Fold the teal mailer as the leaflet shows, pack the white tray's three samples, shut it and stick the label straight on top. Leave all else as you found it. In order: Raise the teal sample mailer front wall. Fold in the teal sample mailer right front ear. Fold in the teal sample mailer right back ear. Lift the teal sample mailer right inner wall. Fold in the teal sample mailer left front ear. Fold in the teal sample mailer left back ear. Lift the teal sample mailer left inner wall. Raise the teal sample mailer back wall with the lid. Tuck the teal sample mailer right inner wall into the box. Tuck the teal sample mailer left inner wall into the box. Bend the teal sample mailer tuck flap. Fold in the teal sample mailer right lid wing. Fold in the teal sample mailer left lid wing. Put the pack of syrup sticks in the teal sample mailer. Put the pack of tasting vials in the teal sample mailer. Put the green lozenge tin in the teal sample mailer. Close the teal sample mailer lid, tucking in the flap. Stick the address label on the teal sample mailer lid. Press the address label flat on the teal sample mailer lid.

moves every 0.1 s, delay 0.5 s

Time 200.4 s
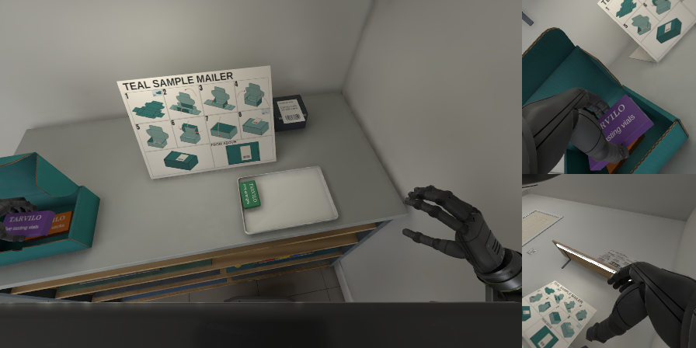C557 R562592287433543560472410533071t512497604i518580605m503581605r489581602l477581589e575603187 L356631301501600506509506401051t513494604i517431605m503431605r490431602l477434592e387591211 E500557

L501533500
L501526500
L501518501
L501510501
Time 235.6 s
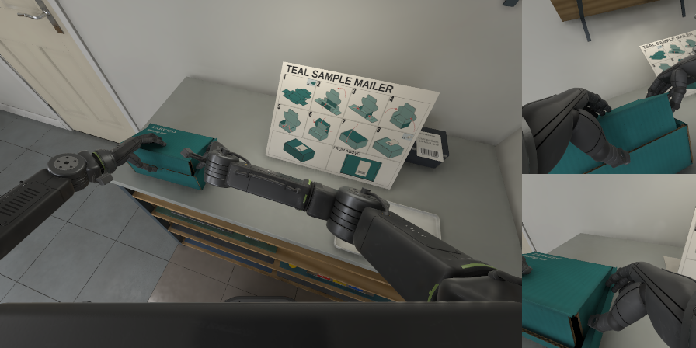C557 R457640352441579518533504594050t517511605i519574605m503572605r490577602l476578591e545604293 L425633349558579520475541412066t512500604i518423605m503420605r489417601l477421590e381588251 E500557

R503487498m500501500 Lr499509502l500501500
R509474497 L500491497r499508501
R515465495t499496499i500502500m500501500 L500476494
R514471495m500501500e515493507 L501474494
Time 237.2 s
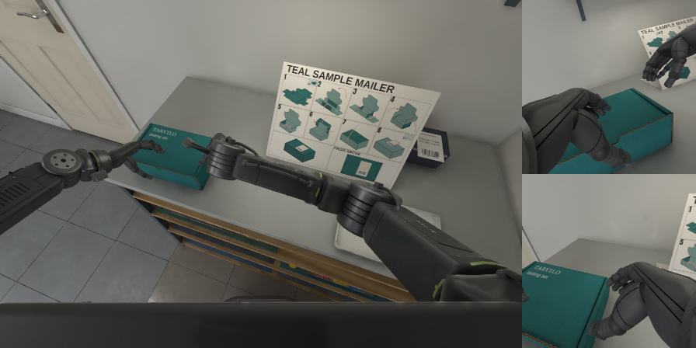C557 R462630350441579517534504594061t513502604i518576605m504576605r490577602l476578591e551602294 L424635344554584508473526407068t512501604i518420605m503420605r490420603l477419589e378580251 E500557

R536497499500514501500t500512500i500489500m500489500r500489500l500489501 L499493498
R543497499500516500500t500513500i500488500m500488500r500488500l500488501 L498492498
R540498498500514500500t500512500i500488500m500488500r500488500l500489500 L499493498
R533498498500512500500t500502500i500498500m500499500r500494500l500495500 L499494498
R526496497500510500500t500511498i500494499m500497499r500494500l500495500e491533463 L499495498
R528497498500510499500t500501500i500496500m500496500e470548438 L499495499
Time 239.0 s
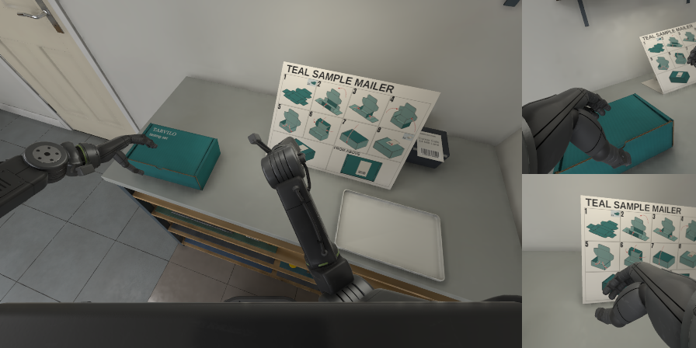C557 R515627348465584542574497567024t513521605i518557605m504558605r490558602l476560592e543626251 L421627343554584508473526407068t512501604i518420605m503420605r490420603l477419589e375574250 E500557

R577496490501497484500e555496484
R576495490501496484500e547495481
R577496491501495483500e543493479
R577496491502493483500
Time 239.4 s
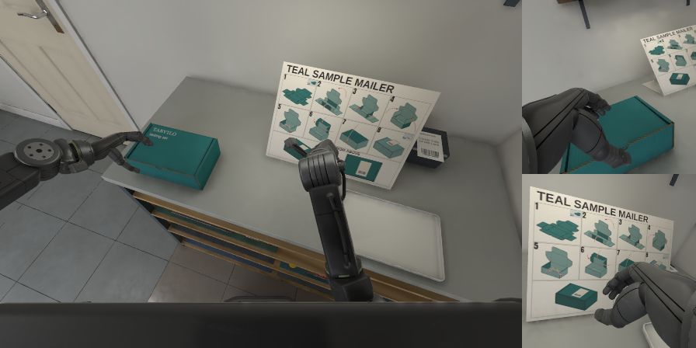C557 R537627346478587544577488563024t513521605i518557605m504558605r490558602l476560592e549627247 L420624343554584508473526407068t512501604i518420605m503420605r490420603l477419589e375573249 E500557

R577496492502492482500
R577496494502491483500
R577496495502490483500
R578496497503489483500e558466476
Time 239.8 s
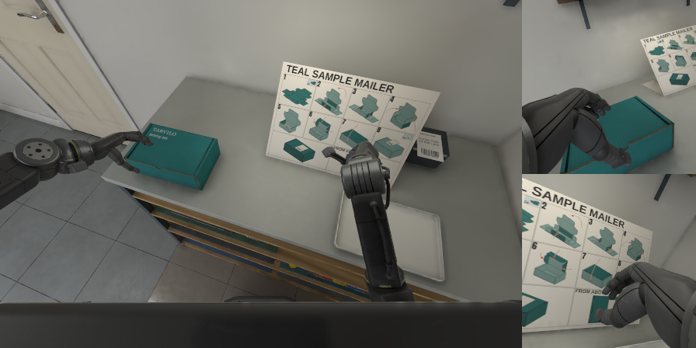C557 R565626343494590544571473565024t513521605i518557605m504558605r490558602l476560592e569626240 L419624343554584508473526407068t512501604i518420605m503420605r490420603l477419589e374573249 E500557

R577496499504487483500
R577497500504487484500
R573497502504487486500
R567496503505488488500
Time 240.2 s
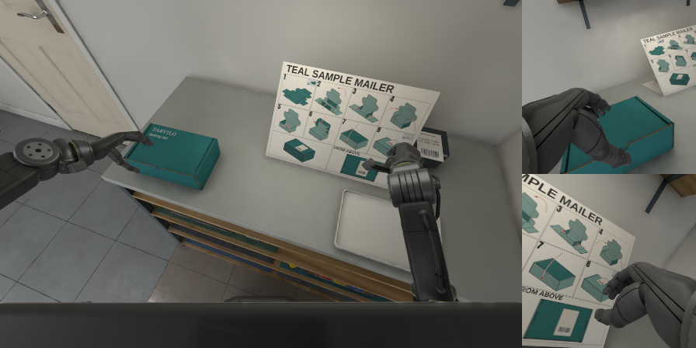C557 R590624341507589546558459570024t513521605i518557605m504558605r490558602l476560592e586620232 L419624343554584508473526407068t512501604i518420605m503420605r490420603l477419589e374573249 E500557

R549496503504491491500
R528497501
hold
hold
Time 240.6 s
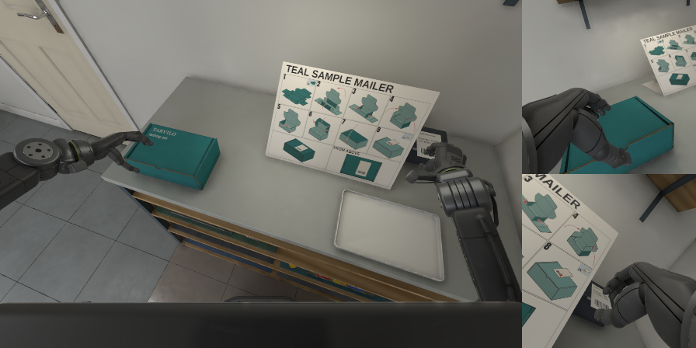C557 R612624341515585550541449575024t513521605i518557605m504558605r490558602l476560592e600610227 L419624343554584508473526407068t512501604i518420605m503420605r490420603l477419589e374573249 E500557

R500499499
hold
hold
hold
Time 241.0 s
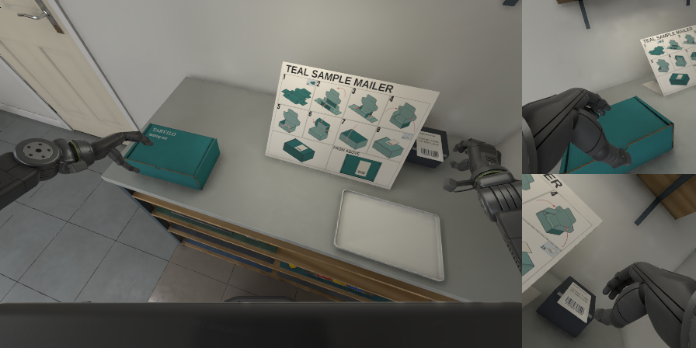C557 R630623342519581555526442577024t513521605i518557605m504558605r490558602l476560592e610599225 L419624343554584508473526407068t512501604i518420605m503420605r490420603l477419589e374573249 E500557

R499500500 L499500499
L498500499
hold
hold
hold
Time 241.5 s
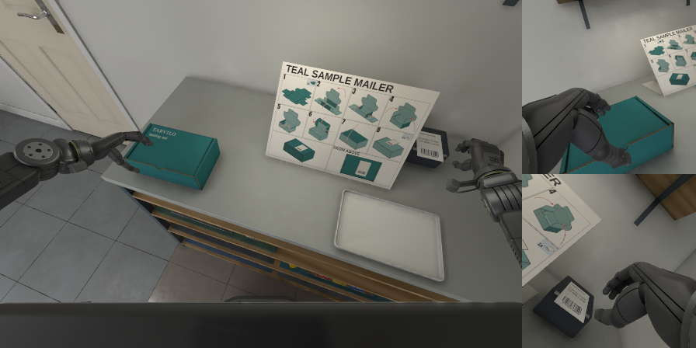C557 R631623342519581556526441577024t513521605i518557605m504558605r490558602l476560592e611599225 L419624343554584508473526407068t512501604i518420605m503420605r490420603l477419589e374573249 E500557

R497516500509500497500
R493532501517500494500
R488546503523499492500
R486549505525499491500
R490544510521499492500
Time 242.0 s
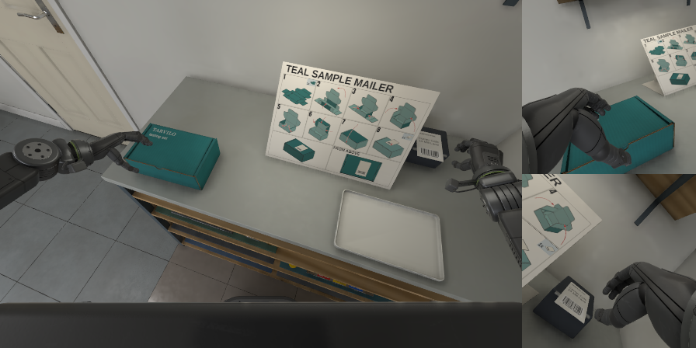C557 R630623343519581556526441577024t513521605i518557605m504558605r490558602l476560592e611599226 L419624343554584508473526407068t512501604i518420605m503420605r490420603l477419589e374573249 E500557

R496535517517500494500
R502522522
R506511524505500499500
R508503523
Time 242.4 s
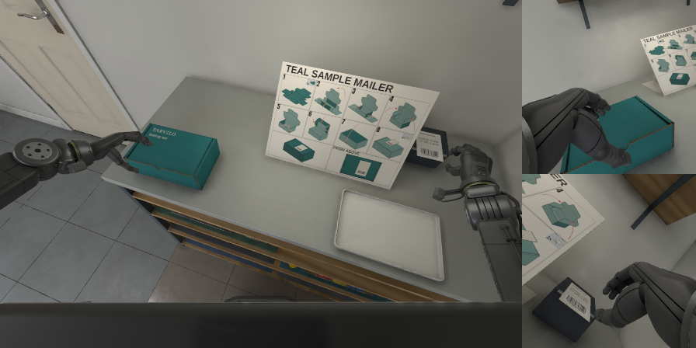C557 R629630344522571566523430567024t513521605i518557605m504558605r490558602l476560592e598611226 L419624343554584508473526407068t512501604i518420605m503420605r490420603l477419589e374573250 E500557

R508500520
R507499516
R505499512t500504500i500497500m500497500r500497500l500497500
Rt500506500i500495500m500495500r500495500l500494500
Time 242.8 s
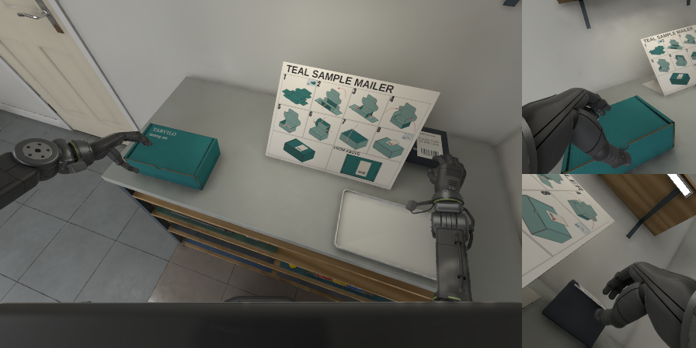C557 R628643350527554580516416551024t513521605i518557605m504558605r490558602l476560592e582622240 L419625343554584508473526407068t512501604i518420605m503420605r490420603l477419589e374573249 E500557

Rt500506500i500495500m500495500r500495500
Rt500506500i500495500m500495500r500495500l501494500
Rt500505500i500495500m500495500r500495500l501494500
Rt500505500i500495500m500495500r500495500l500494500
